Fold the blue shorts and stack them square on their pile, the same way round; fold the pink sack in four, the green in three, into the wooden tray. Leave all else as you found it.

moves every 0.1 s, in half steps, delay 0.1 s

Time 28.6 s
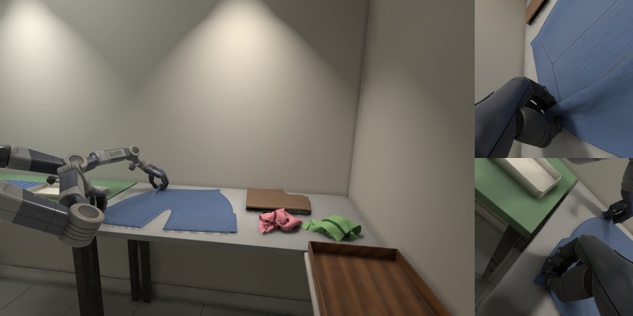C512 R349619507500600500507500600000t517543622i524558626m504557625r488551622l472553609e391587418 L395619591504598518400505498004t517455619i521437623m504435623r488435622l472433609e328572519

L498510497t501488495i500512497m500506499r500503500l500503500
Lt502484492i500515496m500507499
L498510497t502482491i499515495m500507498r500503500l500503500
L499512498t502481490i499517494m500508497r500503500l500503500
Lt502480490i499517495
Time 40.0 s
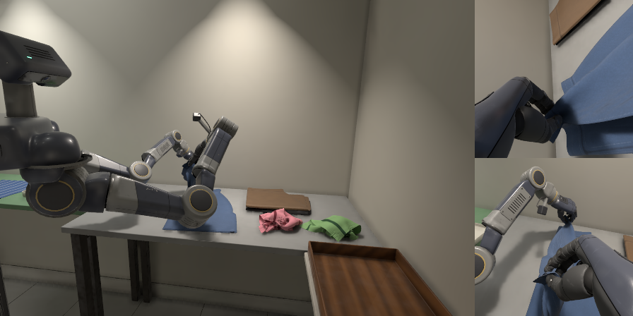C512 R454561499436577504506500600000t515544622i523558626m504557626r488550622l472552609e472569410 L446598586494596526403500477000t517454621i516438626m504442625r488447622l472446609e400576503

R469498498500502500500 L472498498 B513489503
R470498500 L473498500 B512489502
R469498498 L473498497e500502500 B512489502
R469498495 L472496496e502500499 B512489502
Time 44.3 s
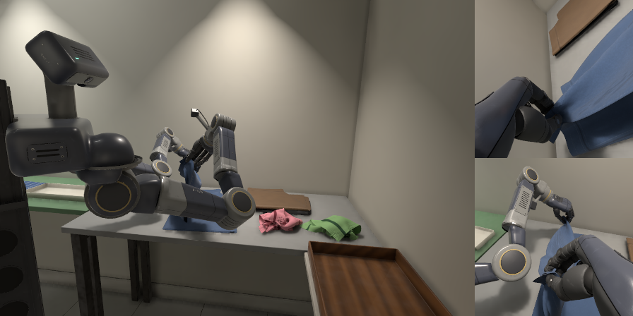C512 R450557501434575504507500600000t515544622i523558626m504557626r488550622l472552609e495571415 L439594589509599513401510494000t517454621i516438626m504442625r488447622l472446609e415575515

R478488501 L478490504491510491500
R477486502 L478488504492510493500
R476488501 L480490503492510493500
R476488501 L480490503492510493500
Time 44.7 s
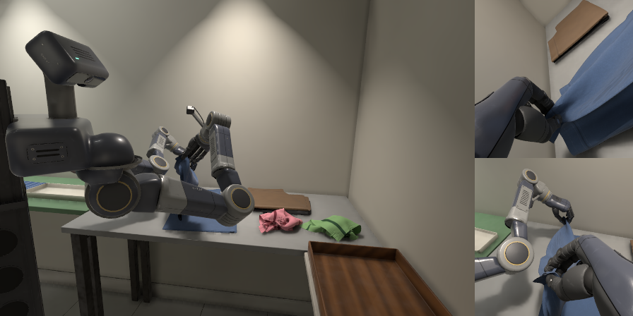C512 R445555502434575504507500600000t515544622i523558626m504557626r488550622l472552609e495570418 L435592589515599507401515501000t517454621i516438626m504442625r488447622l472446609e411572521

R471488501 L480490503494508495500
R466488500 L480492500494508495500
R460488500 L480492500494508495500
R456488500501500502500 L480492500494508495500i504525490
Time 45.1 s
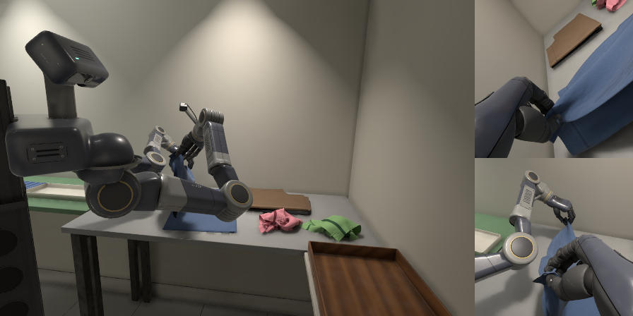C512 R439553502434575504507500600000t515544622i523558626m504557626r488550622l472552609e493568421 L431591590519598501402519506000t517454621i516438626m504442625r488447622l472446609e406569525

R451488501 L480492500492508496500
R451488501e493482520 L482492499492506496500
R456488500 L484492499495504496500
R463490497 L488494497496504498500
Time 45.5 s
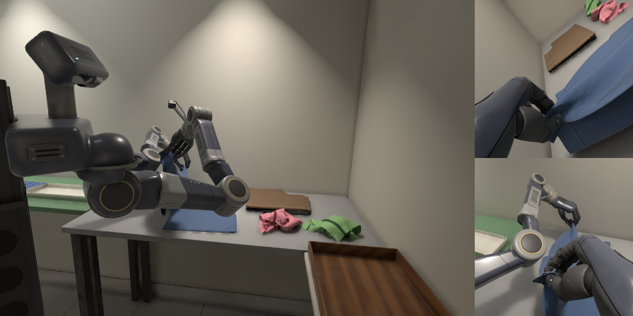C512 R428550503433574505507500600000t515544622i523558626m504557626r488550622l472552609e492565425 L427590590523597494403523510000t518454621i516438626m504442625r488447622l472446609e402566529

R470494497 L490496497
R480496497 L493496498497502500500
R490496497
hold
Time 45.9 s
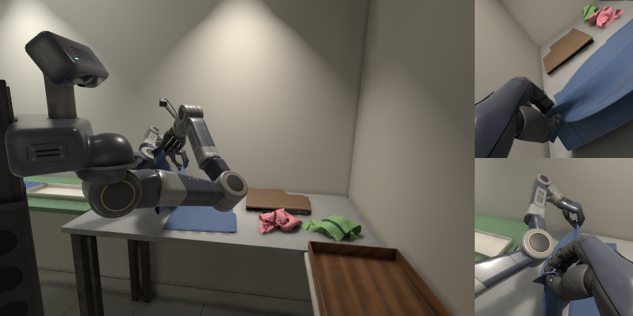C512 R423549503433574505507500600000t515544622i523558626m504557626r488550622l472552609e491564427 L425589590523597491404524512000t518454621i516438626m504442625r488447622l472446609e401566530

hold
hold
hold
hold
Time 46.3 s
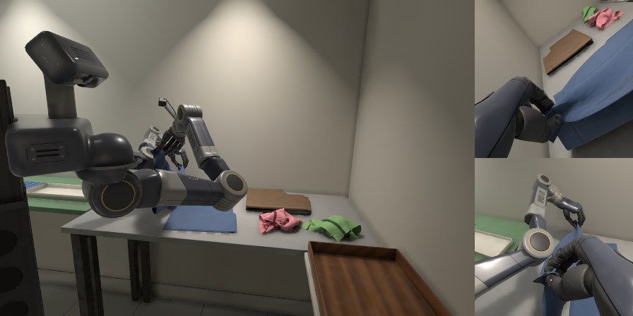C512 R423549503433574505507500600000t515544622i523558626m504557626r488550622l472552609e491564427 L425589590523597491404524512000t518454621i516438626m504442625r488447622l472446609e401566530

R502498496
hold
hold
hold
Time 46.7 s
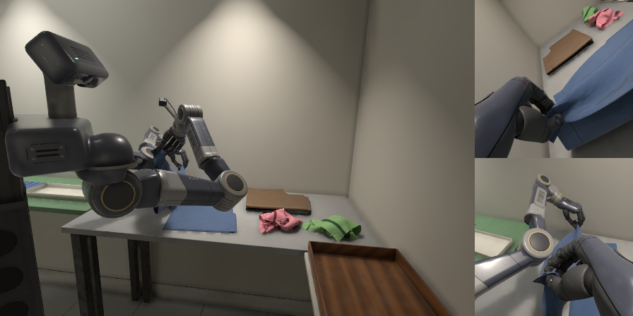C512 R423549503433574505507500600000t515544622i523558626m504557626r488550622l472552609e491564427 L425589590523597491404524512000t518454621i516438626m504442625r488447622l472446609e401566530

hold
hold
hold
hold
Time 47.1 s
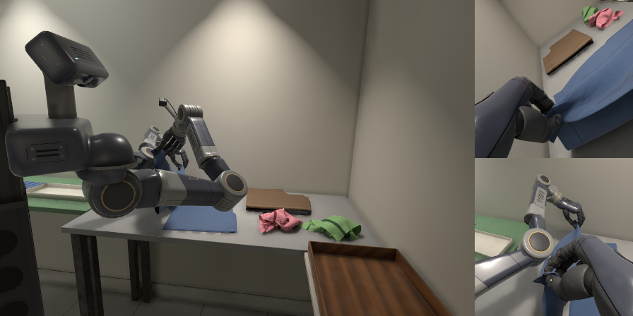C512 R423549503433574505507500600000t515544622i523558626m504557626r488550622l472552609e491564427 L425589590523597491404524512000t518454621i516438626m504442625r488447622l472446609e401566530

hold
hold
hold
R505504496 L502500496
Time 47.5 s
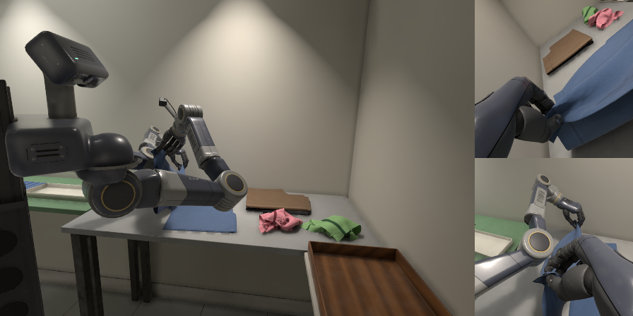C512 R423549503433574505507500600000t515544622i523558626m504557626r488550622l472552609e491564427 L425589590523597491404524512000t518454621i516438626m504442625r488447622l472446609e401566530

R511508495 L506502495503498500500
R518514494 L514504495504498502500
R524520495 L516506495504498502500
R530526493499500498500 L519510496504498502500
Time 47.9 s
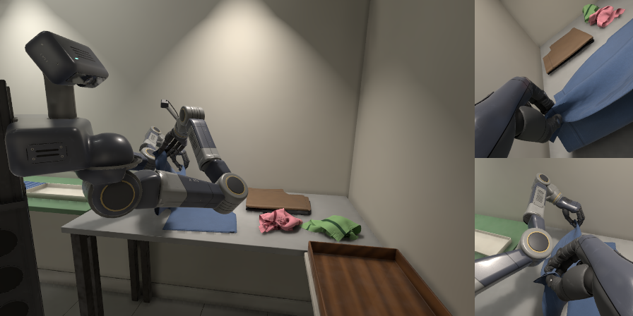C512 R426552503433574505507500600000t515544622i523558626m504557626r488550622l472552609e491567425 L427590590522597493403523511000t518454621i516438626m504442625r488447622l472446609e403567528

R532530494 L522512496505496504500
R534530492 L521510495505496504500
R537530493 L521510495505498504500
R537530493 L516512495502498503500
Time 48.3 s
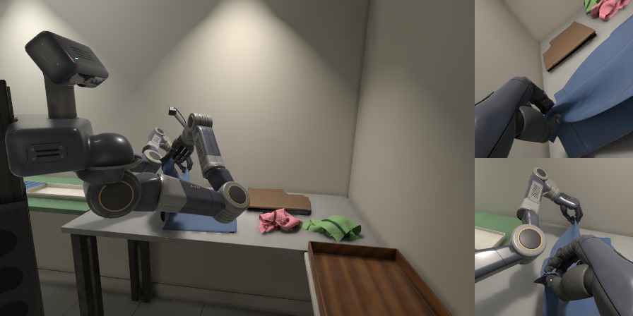C512 R433558502434575504507500600000t515544622i523558626m504557626r488550622l472552609e493573420 L432593590520598497403520510000t518454621i516438626m504442625r488447622l472446609e406569526

R535532494e504522475 L516512495502496503500
R535532494e504522472 L515510497505496504500
R536532491498500501500e502520476 L515510497505496504500
R536532491 L514510495504496505500
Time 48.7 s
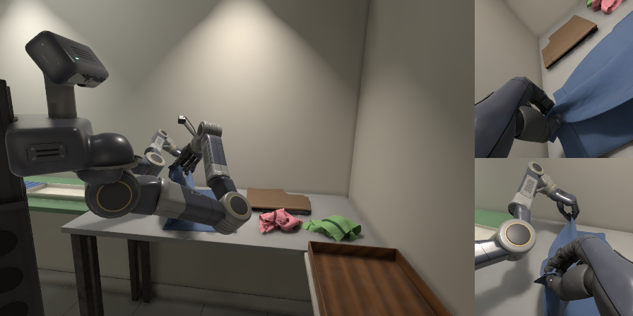C512 R441566502433574504507500600000t515544622i523558626m504557626r488550622l472552609e493578414 L435596590517598500402517508000t518454621i516438626m504442625r488447622l472446609e408571523

R535530494501500502500 L514512495504498505500
R535530494 L513512498504498505500
R535532494 L513510498504496505500
R535532494 L512510496502496503500e510502490
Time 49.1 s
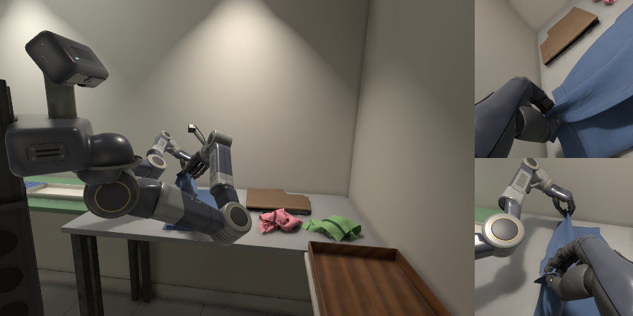C512 R449573501433574504507500600000t515544622i523558626m504557626r488550622l472552609e493583409 L438599590513599503401513506000t518454621i516438626m504442625r488447622l472446609e410573521

R534532492 L512512496502498503500e510500490
R536530491 L514512495504498505500
R535532494 L514510495504496505500
R535532494 L513510498502496503500
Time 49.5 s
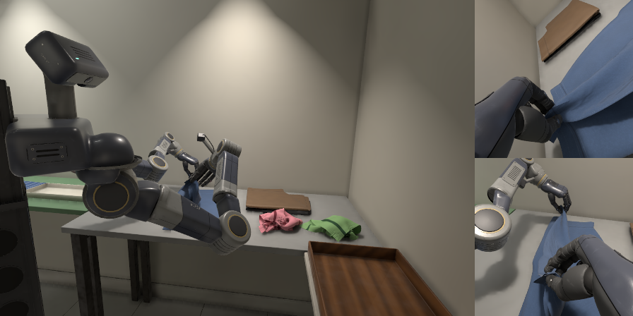C512 R457580500433574504507500600000t515544622i523558626m504557626r488550622l472552609e492587406 L441602589510599505401510504000t517454621i516438626m504442625r488447622l472446609e412574519

R535532494500500503500 L513512498502498503500
R535530494 L515512497502498503500
R535532494 L515510497502498503500
R535532494 L512510496502498503500
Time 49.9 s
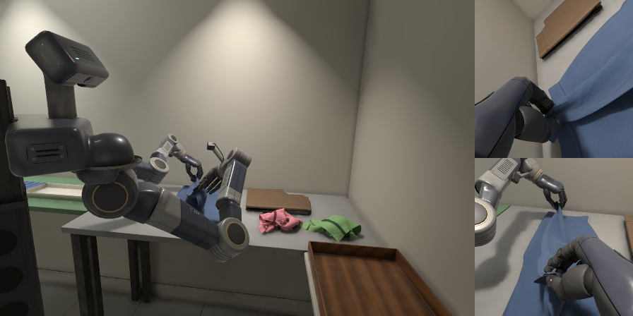C512 R465587499431573504506501600000t515544622i523558626m504557626r488550622l472552609e491590403 L445605589507600507400507502000t517454621i516438626m504442625r488447622l472446609e413575517

R535532494 L513512498502498503500
R535532494 L515512497502498503500
R534532495e502500493 L515512497502498503500
R532532494 L513510498502496503500
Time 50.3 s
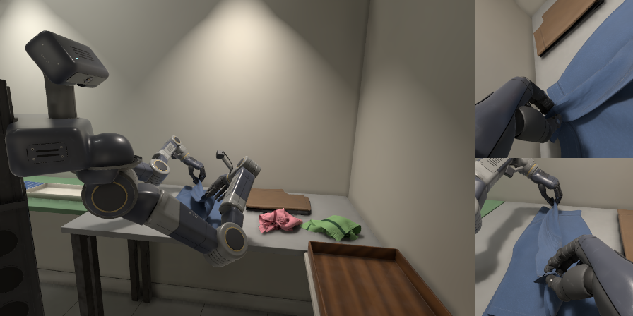C512 R473595498431573504507501600000t515544622i523558626m504557626r488550622l472552609e490591402 L448608589505600508400505501000t517454621i516438626m504442625r488447622l472446609e414576516

R535530494500500500500 L512510496502496503500
R535530494501498502500 L512510496502498503500
R534532495 L513512498502498503500
R529528496 L513510498502498503500
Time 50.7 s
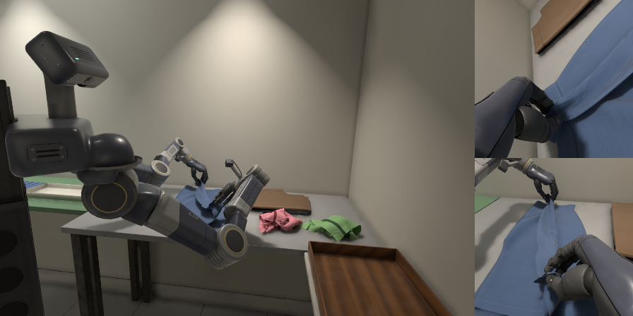C512 R481602498431572504506500600000t515544622i523558626m504557626r488550622l472552609e490592401 L451611589502600510400502499000t518454621i516438626m504442625r488447622l472446609e414577514

R524522495 L510508497
R518516494 L506506498
R512512496 L503504498501500502500
hold
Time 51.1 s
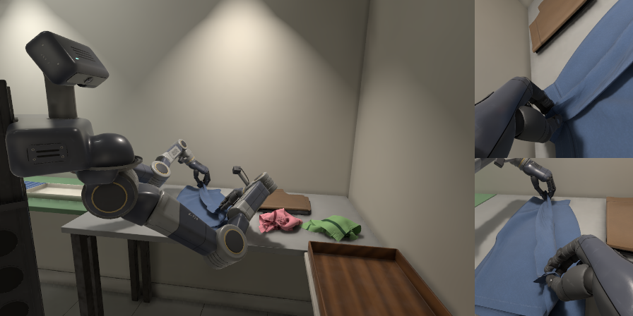C512 R486607497431572504505500600000t515544622i523558626m504557626r488550622l472552609e490592401 L453613589500599510400500498000t518454621i516438626m504442625r488447622l472446609e415578514

hold
R499498498
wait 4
R499498498
hold
hold
R502498499 L502498496501498494500
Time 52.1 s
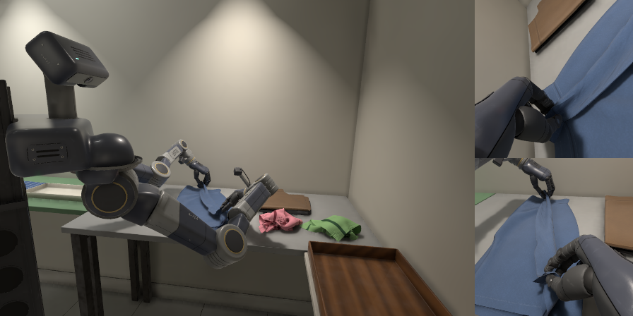C512 R486607497431572504506500600000t515544622i523558626m504557626r488550622l472552609e490592402 L453613589500599511400500498000t518454621i516438626m504442625r488447622l472446609e415578514

L505500494501498492500
R503500498 L508504494502500489500
R503500498 L509506496503500488500
R503500498 L508508497505500486500
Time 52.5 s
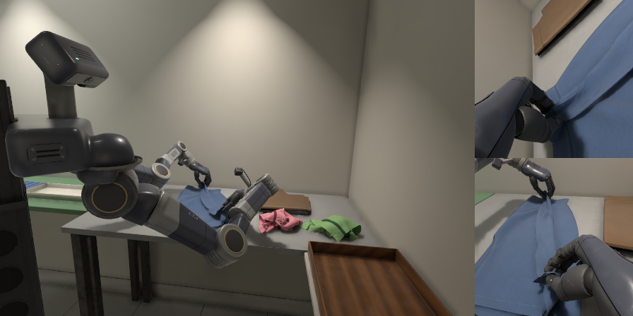C512 R487608497431572504506500600000t515544622i523558626m504557626r488550622l472552609e490592402 L455614588507599512400508498000t518454621i516438626m504442625r488447622l472446609e415580512

R503498498 L508510497505500486500i504524490
R503498498 L518506497503500490500t501482491i504520493m500507497r500498500l500498500
R503500498 L532502496502500496500t499500500i504511497m500501499r500494500l500494500
R504500499 L532500496t497514503i503500499m500495500r500490500l500493500
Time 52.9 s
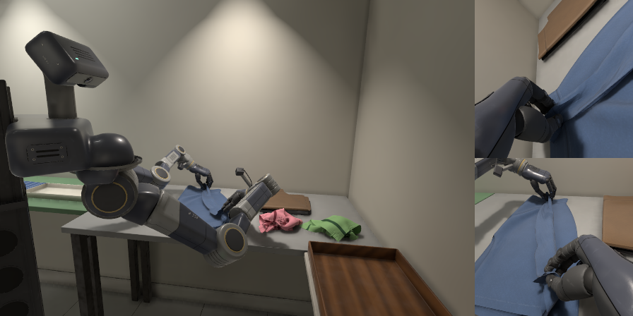C512 R488608497431572504506500600000t515544622i523558626m504557626r488550622l472552609e490592402 L461616588514598515401515498001t519456622i520438626m504441625r488443622l472442609e416582510

L522498496502500499500t495514503i502502499m500497500r500494500l500494500
R500498497 L516498498t496517502i501495499m500493500r500492500l500493500
L516498498500500497500t497512501i501497500m500497500r500497500
L518498497t498513500i500494500m500494500r500494500l500492500
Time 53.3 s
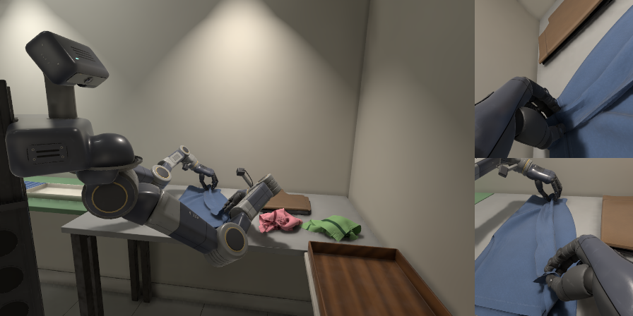C512 R489608497431572504506500600000t515544622i523558626m504557626r488550622l472552609e490591402 L464616588515598515401515498022t515473625i521436625m504435625r487435622l472435609e417581510

L519498499502498499500m500497500l500495500
R500500497 L519498499503500498500t499509499i500494500m500495500r500494500l500494500
R499500496 L518498497t499506499m500496500l500495500
R500498493 L518498497502500499500t500505499i500495500m500495500r500495500l500495500
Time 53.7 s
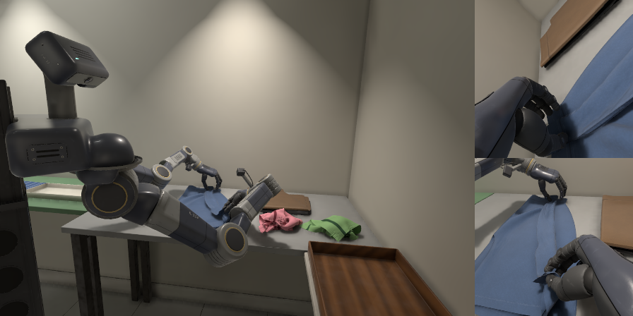C512 R489608497431572504506500600000t515544622i523558626m504557626r488550622l472552609e490591402 L469615588516597516401517498039t514484624i521430625m504430625r487429622l472427609e417580509

R500498493 L518498497t500505499i500495500m500494500r500494499l500494500
R500498493 L518498497500500497500t501503500i500496500
R500498493 L518498497t501503500i500495500m500495500r500495500l500495500
R501498492 L516498498502500499500t501501500
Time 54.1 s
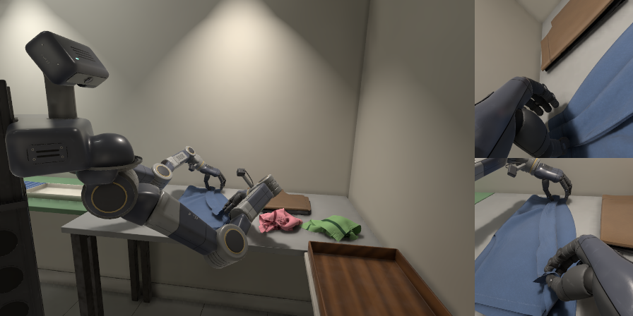C512 R489608495431572504506500600000t515544622i523558626m504557626r488550622l472552609e490592401 L473615588517597517402518498052t514490623i521423625m504423625r487422622l472420610e418579510

R500498490 L518498497502500499500t501502500i500495500m500496500r500496500l500496500
R499498491 L518496497t500500501
R499500491 L518496497502500496500t500502501i500495500m500495500r500495500l500496500
R500500490 L516498498t500500501
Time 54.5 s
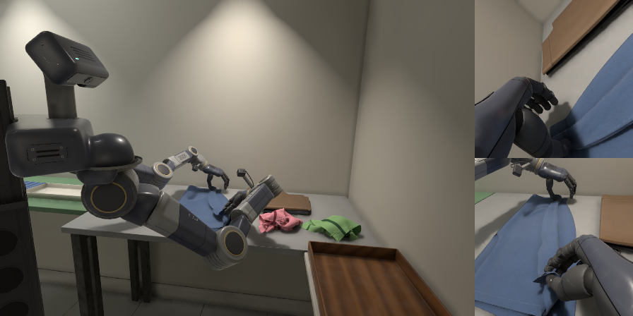C512 R489608494431572504506500600000t515544622i523558626m504557626r488550622l472552609e490592400 L478615588518597518402519498060t515493624i521418625m504418625r487417622l472415610e418578510

R500498490 L518500497t500502500i500496500m500495500r500495500l501495500
R500498490 L518498497502500499500i500497500r500497500l501497500
R501498492 L518498497t500503500i500495500m500496500r500496500
R500500493 L518496497502500499500l500498499
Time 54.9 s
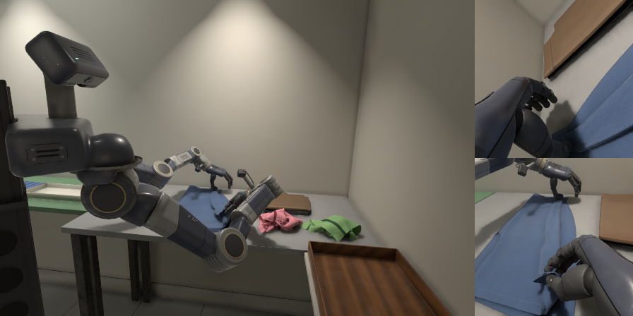C512 R490608492431572504506500600000t515544622i523558626m504557626r488550622l472552609e490593399 L481615588519596518402519498067t515496624i521414625m504414625r487413622l473412609e418577510

R500500493 L517496500502498496500t500503500i500496500m500496500r500496500l500496499
R500498493 L517496500i500497500r500497500
R500498493 L518496497
R500498493 L512492496r500499500l499497499
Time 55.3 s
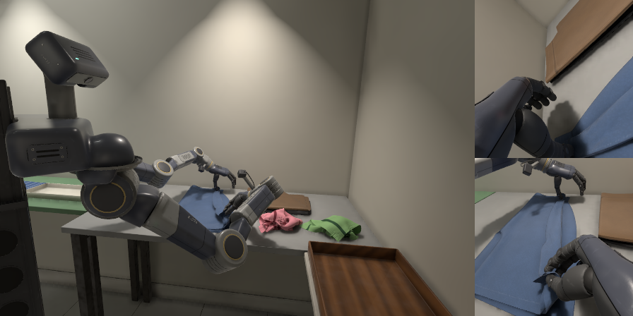C512 R490608491431572504506500600000t515544622i523558626m504557626r488550622l472552609e490593398 L486614588520596519402521497075t515499624i521409625m504410625r487409622l473409609e419575511

L508488497t499499500
R499498496 L506480495t499498500
L502472493e508484497
L501464492
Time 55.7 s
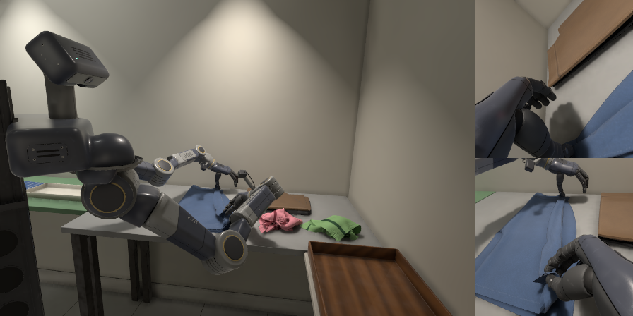C512 R490608490431572504506500600000t515544622i523558626m504557626r488550622l472552609e490594397 L487610587520596519402521497073t515498624i521409625m504410625r487409622l472408608e420573510

L501460492
L501460494
L502466493
L501480494
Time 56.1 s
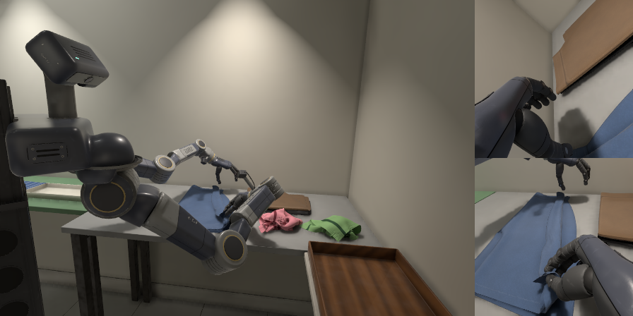C512 R490608490431572504506500600000t515544622i523558626m504557626r488550622l472552609e490594397 L488602586520596519402521497073t515498624i521409625m504410625r487409622l472408608e421570510

hold
hold
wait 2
L492498499t500499500i500501500
L484498502501502502500t500498500r500502500l500501500
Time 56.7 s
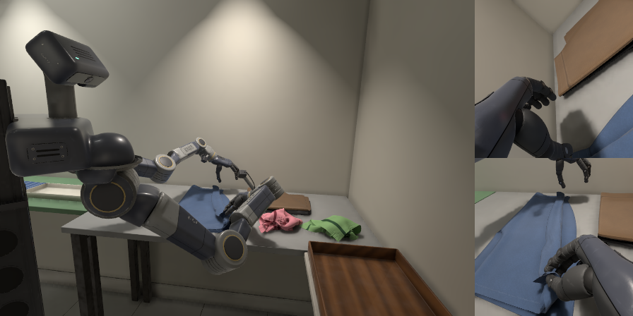C512 R490608490431572504506500600000t515544622i523558626m504557626r488550622l472552609e490593397 L488602586520596519402521498073t515498624i521409625m504410625r487409622l472408608e422570509

L475500503t501493501i500503500m501502500
L468502506t500496500i500503500m500503500r500503500l500502501
L463506507500502503500t500493500i500503500m500502500
L463508510499502506500t500498500i500503500m500503500r500503500l500501500
